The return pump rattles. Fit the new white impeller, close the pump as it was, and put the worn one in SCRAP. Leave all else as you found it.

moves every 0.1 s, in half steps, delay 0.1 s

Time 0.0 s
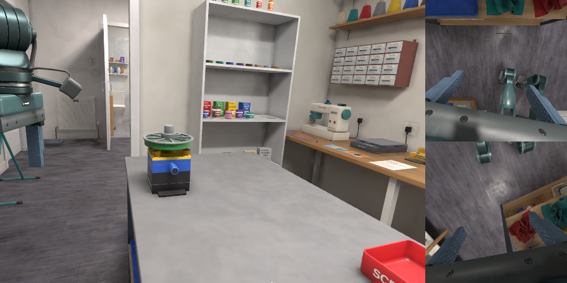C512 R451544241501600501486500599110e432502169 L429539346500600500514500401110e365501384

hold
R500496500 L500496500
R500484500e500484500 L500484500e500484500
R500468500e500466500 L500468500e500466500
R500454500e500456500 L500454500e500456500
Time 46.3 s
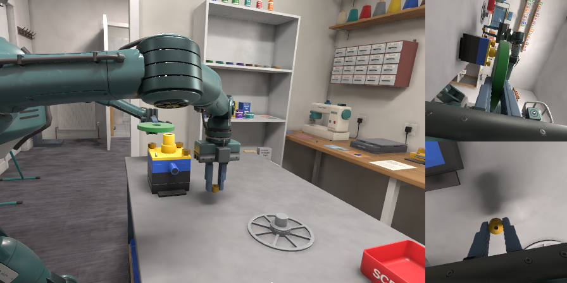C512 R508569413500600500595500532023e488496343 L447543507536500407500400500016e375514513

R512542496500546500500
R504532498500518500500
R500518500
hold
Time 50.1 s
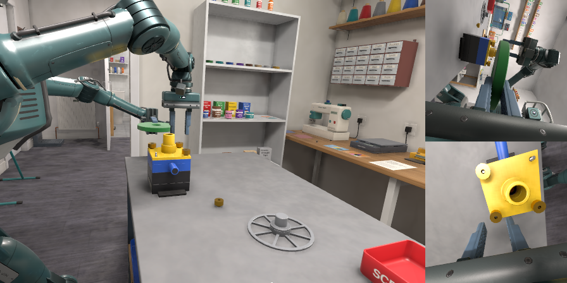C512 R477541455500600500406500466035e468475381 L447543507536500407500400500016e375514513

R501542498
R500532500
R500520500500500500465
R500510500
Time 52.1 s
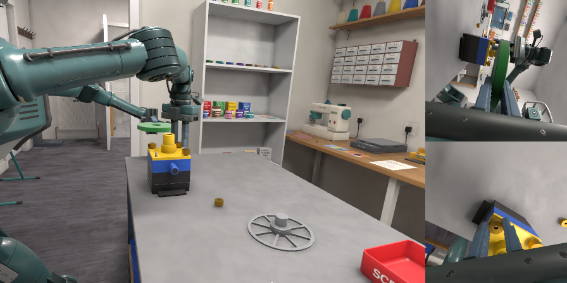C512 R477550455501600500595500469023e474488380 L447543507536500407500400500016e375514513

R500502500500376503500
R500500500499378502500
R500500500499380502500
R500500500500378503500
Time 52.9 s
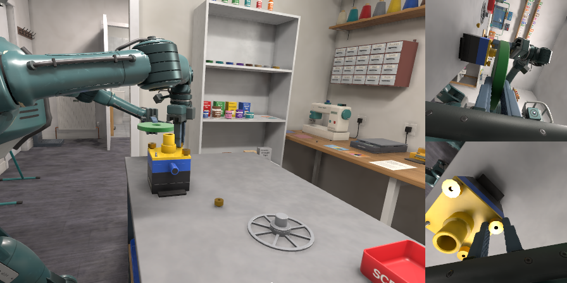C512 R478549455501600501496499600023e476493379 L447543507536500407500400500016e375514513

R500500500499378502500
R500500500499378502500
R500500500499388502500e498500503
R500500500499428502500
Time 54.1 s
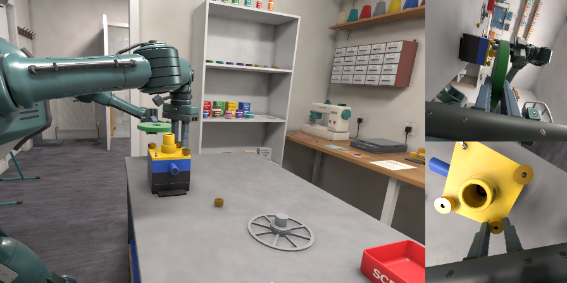C512 R478549455500600500414500551023e476494379 L447543508536500407500400500016e375514513

hold
hold
R500500500500508500500
R500500500500548500500
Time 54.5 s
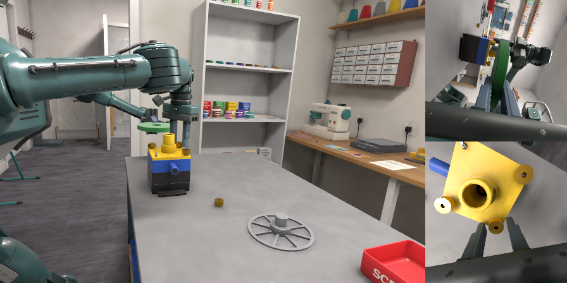C512 R478549455500600500414500551035e476494379 L447543508536500407500400500016e375514513

R500500500498590499500
R500500500498610499500
R499500502501616498500
R499500502501616498500
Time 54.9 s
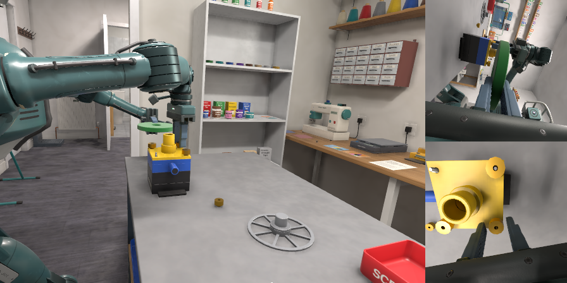C512 R478550455500600500454500589035e475494380 L447543508536500407500400500016e375514513

R500500500500616500500
R500500500500616500500
R500500500500616500500
R500500500500614500500
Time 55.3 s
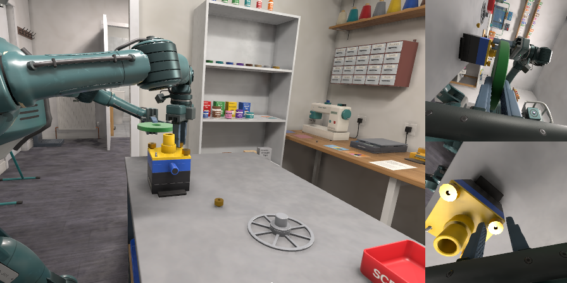C512 R478550455500600500537500593035e475492380 L447543508536500407500400500016e375514513

R500500500500616500500e496484502
R500500500500616497500
R500500500500616497500
R500500500500616500500
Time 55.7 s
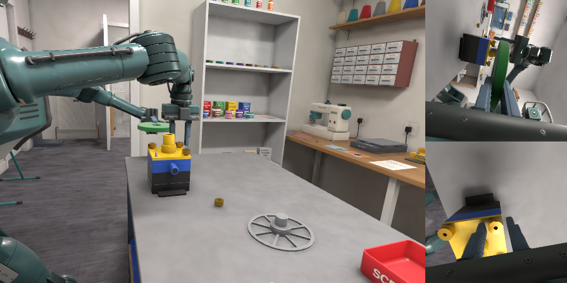C512 R477550455501600500597499523035e474489380 L447543508536500407500400500016e375514513

R501500498500616500500
R501500498500616500500
R500500500501614498500
R500500500501614498500
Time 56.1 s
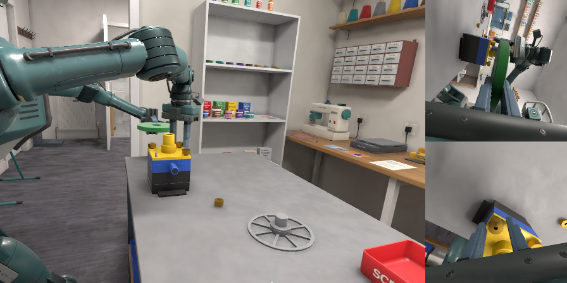C512 R478550455500600500586500450035e474487380 L447543507536500407500400500016e375514513

R498500499498616499500
R500500500500616500500e491482506
R500500500500616500500
R500500500500616500500
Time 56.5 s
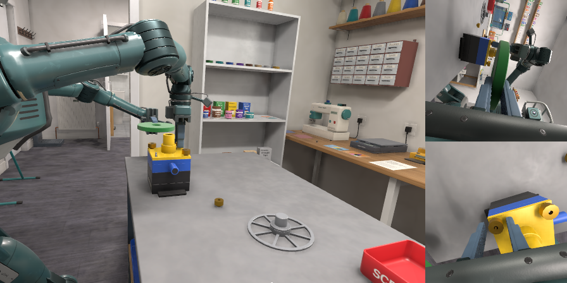C512 R478550455500600500508500400035e472483380 L447543508536500407500400500016e375514513

R500500500500608500464
R500498500500568500500
hold
hold
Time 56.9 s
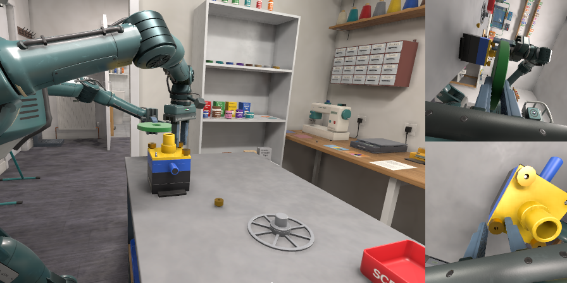C512 R477550455500600500449500414025e471481381 L447543507536500407500400500016e375514513

R500500500500500500500
hold
R500500500500492500500
R500500500500452500500
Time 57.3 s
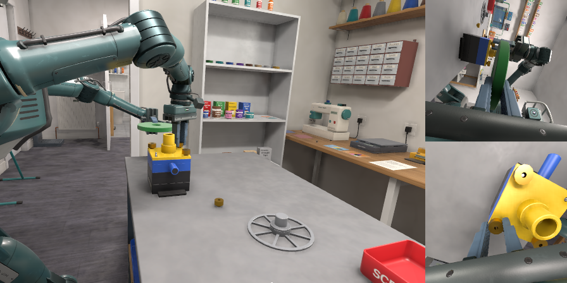C512 R477550455500600500450500413023e471482381 L447543508536500407500400500016e375514513

R500500500500410500500
R500500500500388500500
R500500500500384500500
R500500500500384500500
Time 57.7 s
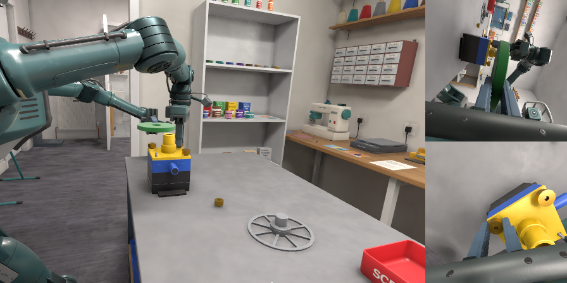C512 R478550455500600500522500403023e473485380 L447543508536500407500400500016e375514513

R500500500499384502500
R500500500499384502500
R500500500500386500500e503506500
R500500500500384500500
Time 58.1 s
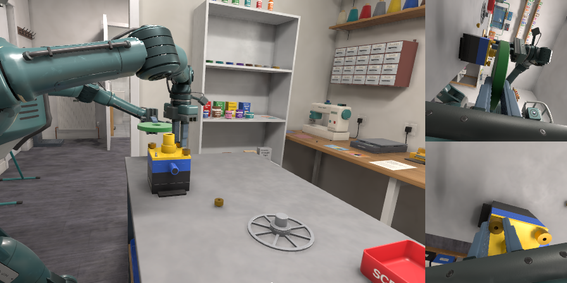C512 R478550455500600500583500444023e474487380 L447543508536500407500400500016e375514513

R500500500499384502500
R500500500499384502500
R500500500499384502500
R500500500500384503500
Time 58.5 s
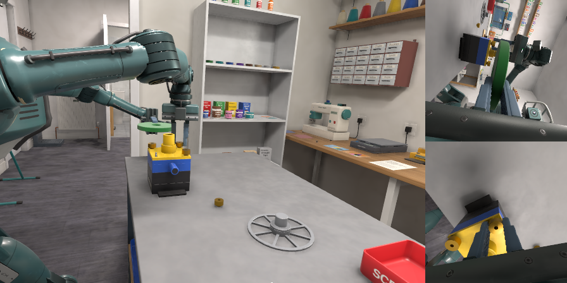C512 R477549455501600500597499526023e474489380 L447543508536500407500400500016e375514513

R500500500500386503500
R500500500499386502500
R500500500499384502500
R500500500499384502500
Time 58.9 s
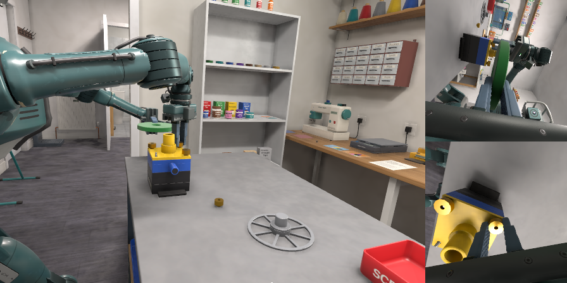C512 R477549455501600501544499590023e475492379 L447543507536500407500400500016e375514513

R500500500499384502500
R500500500499384502500e499500502
R500500500499384502500
R500500500499384502500
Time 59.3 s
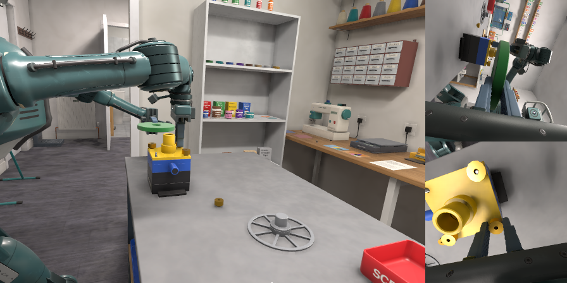C512 R477549455500600501451499587023e476493379 L447543507536500407500400500016e375514513

R500500500499392502500
R500500500500432500500
R500500500500474500500
hold
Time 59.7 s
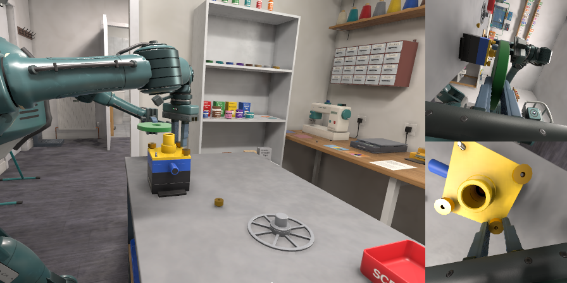C512 R477549455500600501415500552023e476495379 L447543507536500407500400500016e375514513

hold
R500500500500500500512
hold
hold
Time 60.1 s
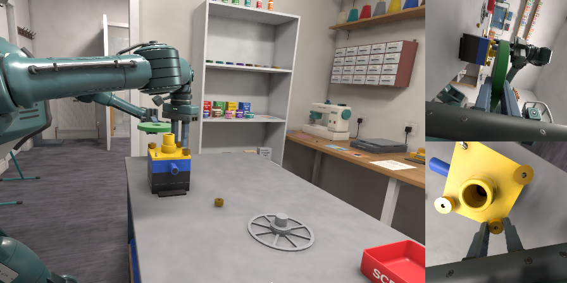C512 R477549455500600501414500551030e476495379 L447543508536500407500400500016e375514513

hold
R500500500500508500500
R500500500500548500500
R500500500498590499500
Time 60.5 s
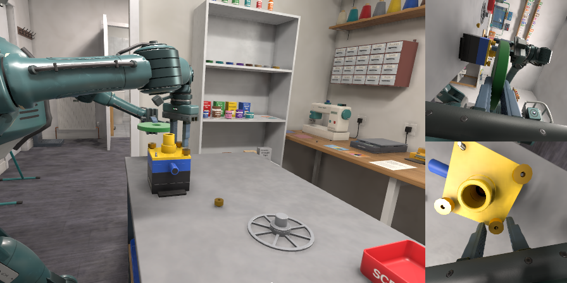C512 R478549455500600501423500563035e476495379 L447543508536500407500400500016e375514513

R499500502498612499500
R499500502500616500500
R500500500501616498500
R501500498501614498500
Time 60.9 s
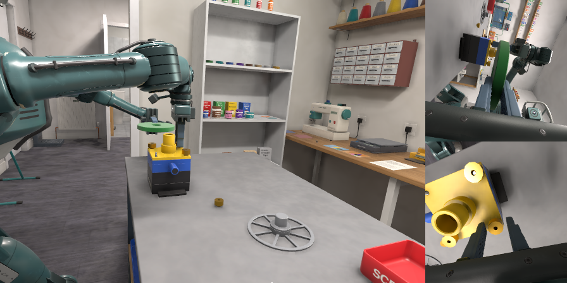C512 R477549455500600500485500599035e475494380 L447543508536500407500400500016e375514513

R500500500500616500500
R500500500500616500500e496486502
R500500500500616500500
R500500500500616500500
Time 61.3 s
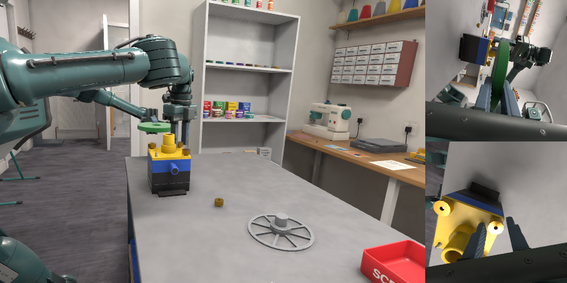C512 R477549455500600500572500569035e475491380 L447543508536500407500400500016e375514513

R500500500500616500500
R500500500500616497500
R500500500500614497500
R500500500500616500500
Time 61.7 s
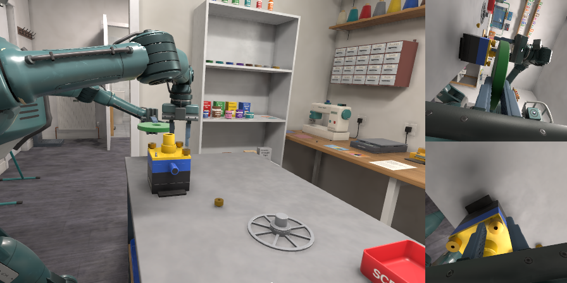C512 R478550455501600500600499501035e474490380 L447543508536500407500400500016e375514513

R500500500500616500500
R500500500500616500500e493482503
R500500500500616500500
R500498500501616498500
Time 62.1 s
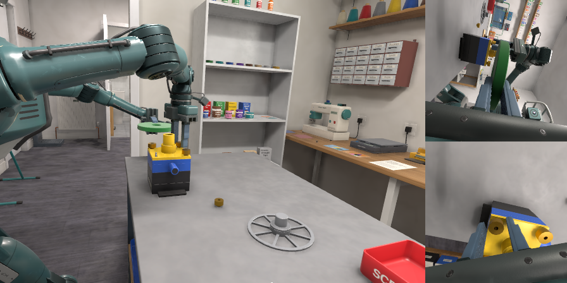C512 R478549455500600500558500418035e473486380 L447543508536500407500400500016e375514513

R500500500498614499500
R500500500498614499500
R500500500500616500500
R498500499500608500464
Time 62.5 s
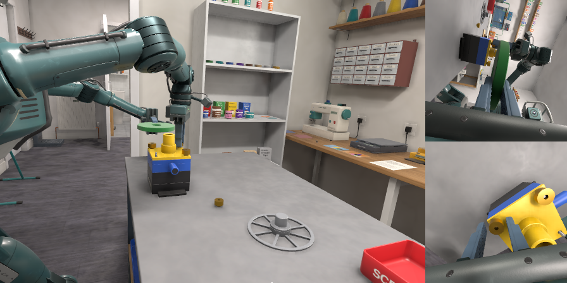C512 R478550455500600500487500401035e472484381 L447543508536500407500400500016e375514513

R500500500500568500500
R500500500500526500500
hold
hold
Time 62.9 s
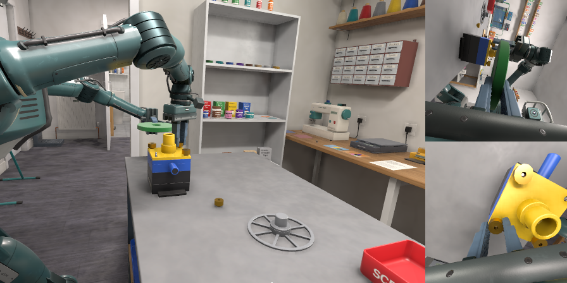C512 R477550455500600500448500415024e471482381 L447543508536500407500400500016e375514513

hold
R500500500500492500500
R500500500500452500500
R500500500500408500500
R500500500500388500500
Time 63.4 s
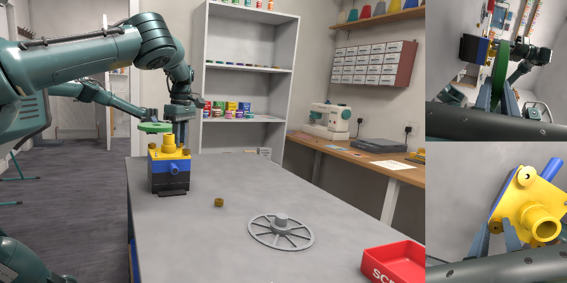C512 R477549455500600500470500405023e472483381 L447543507536500407500400500016e375514513

R500500500500386500500
R500500500500384500500
R500500500500384500500e504508498
R500500500499384502500
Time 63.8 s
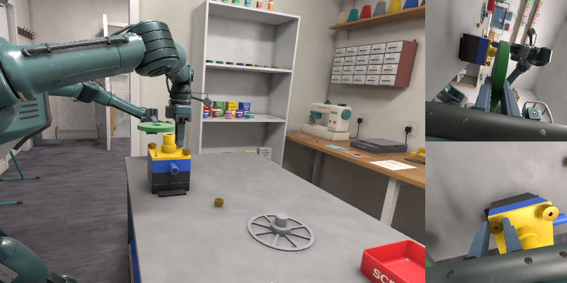C512 R477549455501600500552500415023e473486380 L447543507536500407500400500016e375514513

R500500500499384502500
R500500500500384503500
R500500500500384503500
R500500500500384503500
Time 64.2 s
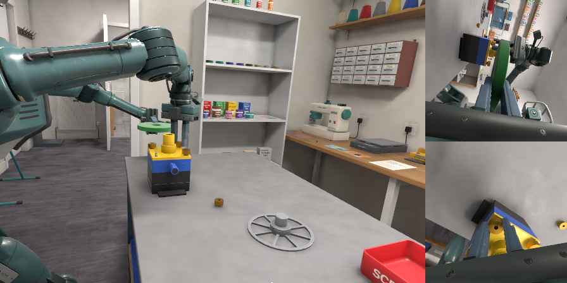C512 R477549455501600500599499483023e474489380 L447543508536500407500400500016e375514513

R499500502500384503500
R499500502499384502500
R499500502499384502500
R499500502500384503500
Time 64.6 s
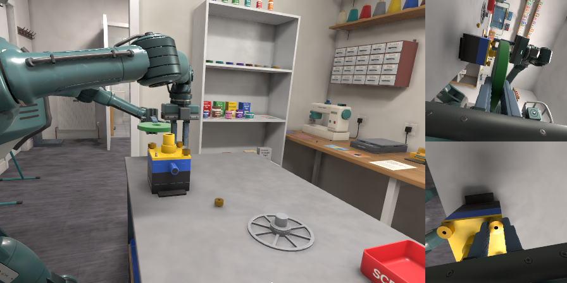C512 R478549455501600500583499555023e475491380 L447543507536500407500400500016e375514513

R499500502500384503500e502506501
R499500502499384502500
R499500502499384502500
R500500500499384502500
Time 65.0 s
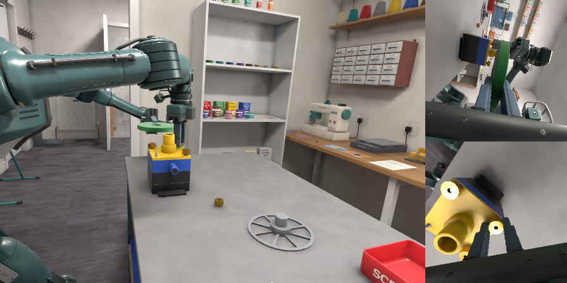C512 R478549455501600501513499599023e475493379 L447543507536500407500400500016e375514513

R500500500499384502500
R500498500499386502500
R500498500499394502500
R500498500499432502500
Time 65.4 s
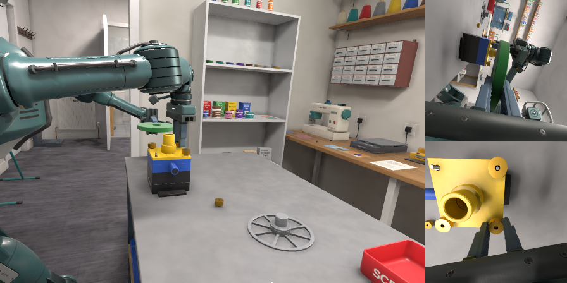C512 R478549455500600501427500568023e476495379 L447543508536500407500400500016e375514513

R500498500500474500500
hold
hold
R500500500500500500512
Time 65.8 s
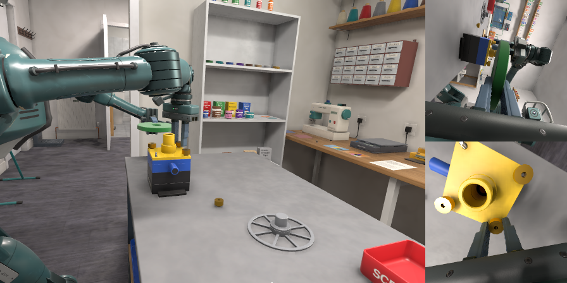C512 R478549455500600500414500552023e476495379 L447543508536500407500400500016e375514513

hold
hold
hold
R498500499500508500500
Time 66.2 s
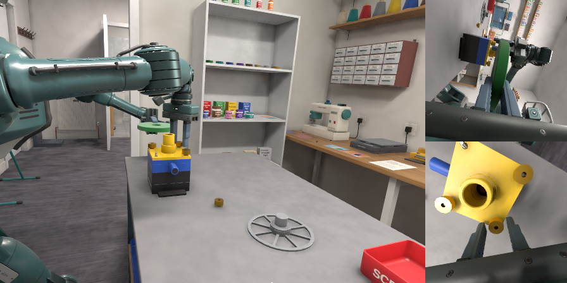C512 R478549455500600501414500551035e476495379 L447543508536500407500400500016e375514513

R500500500500548500500
R500500500498590499500
R500500500498610499500e495484504
R500500500500616500500
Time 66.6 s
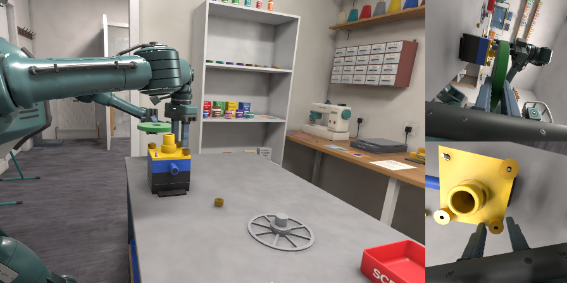C512 R477549455500600500445500583035e475494380 L447543507536500407500400500016e375514513

R500500500501616498500
R500500500500616500500
R500500500500616500500
R500500500500616500500
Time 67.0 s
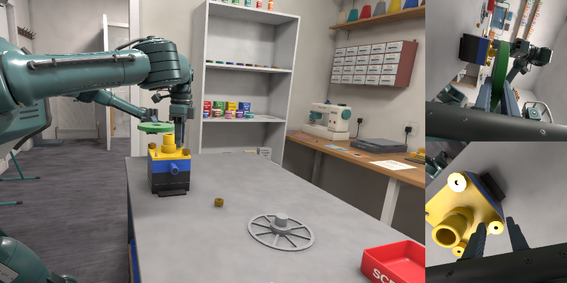C512 R478549455500600500527500596035e475492380 L447543507536500407500400500016e375514513

R498500499500614500500
R500500500500616497500
R500500500500616497500
R499500502500616500500
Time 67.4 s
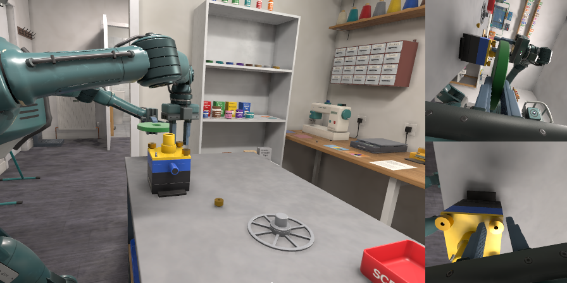C512 R478549455501600500591499543035e475490380 L447543507536500407500400500016e375514513

R500500500500616500500
R500500500500616500500e494482501
R500500500501614498500
R500498500501616498500
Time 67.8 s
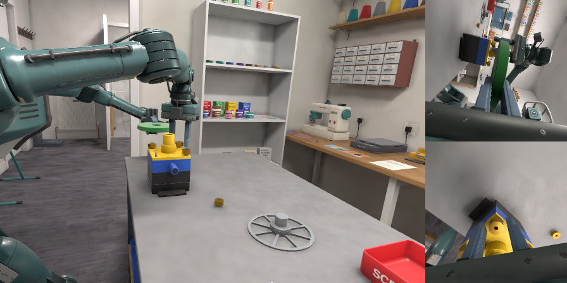C512 R477549455500600500591500460035e474487380 L447543508536500407500400500016e375514513

R500500500500616500500
R500500500500616500500
R500500500498616499500
R500500500498616499500
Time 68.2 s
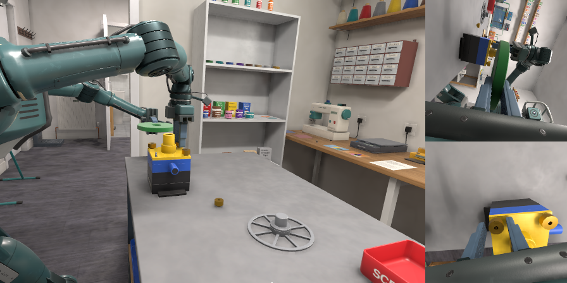C512 R477549455500600501539500408035e473485380 L447543508536500407500400500016e375514513

R500500500500616500500
R500500500500608500464
R500500500500568500500
hold
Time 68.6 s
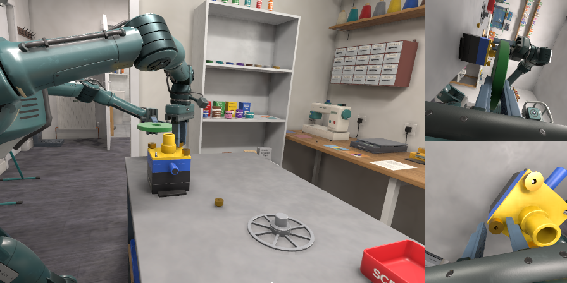C512 R477549455500600500458500409031e471483381 L447543507536500407500400500016e375514513

hold
R500500500500492500500
R500500500500450500500
R500500500500404500500
